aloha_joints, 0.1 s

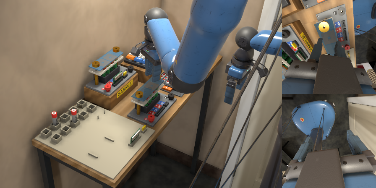R joints 1 -47 129 0 -82 -1, 151 -216 98, 0 0 -100, 0 -100 0, 94. L joints -41 17 82 0 -99 -72, 426 -90 131, 1 -1 -100, -91 40 -1, 36. Torso joints 833. Base. Camera -169 864 876, 45 -67 -60, -82 -58 3
[-0.724, 0.293, 1.439, 0.002, -1.722, -1.263, 0.38, 0.010, -0.818, 2.252, 0.000, -1.434, -0.009, 1.00, 0.833, 0.000, 0.000, 0.000]

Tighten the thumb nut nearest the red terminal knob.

[-0.710, 0.284, 1.451, 0.006, -1.730, -0.893, 0.38, 0.012, -0.817, 2.252, 0.000, -1.434, -0.011, 1.00, 0.833, 0.000, 0.000, 0.000]
